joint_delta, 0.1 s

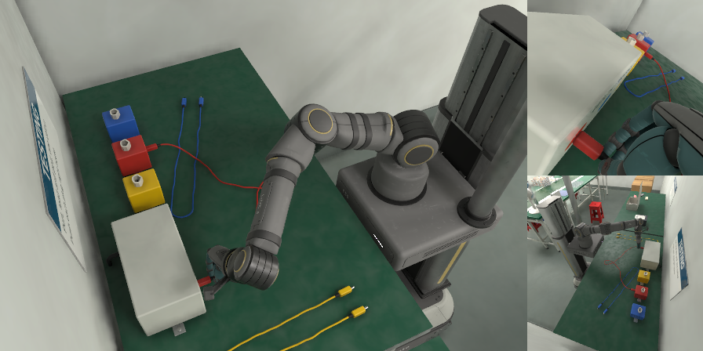R joints -163 -68 -109 75 -96 101 146, 575 74 47, 24 -1 -97, 0 -100 1, 2, tips 11 32 104, 17 48 105, 3 45 104. Torso joints 461. Base. Camera 652 544 940, -25 -59 -77, -92 40 -1

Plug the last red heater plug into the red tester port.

R502501501502499498501524t502487501i501511501m501515501 B500500500
